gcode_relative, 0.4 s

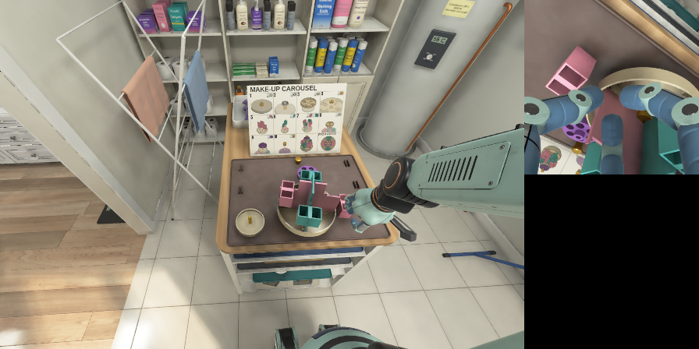R 320 -77 1011, 27 -3 -96, -6 100 -5, 17, tips 0 -16 147, 14 8 147, -14 9 146. Base. Camera 48 206 1533, 64 -4 -76, -6 -100 0

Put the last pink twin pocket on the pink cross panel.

G91 G1 X39.8 Y-39.9 Z-34.9 A10.3 B4.3 C4.3 S16.5
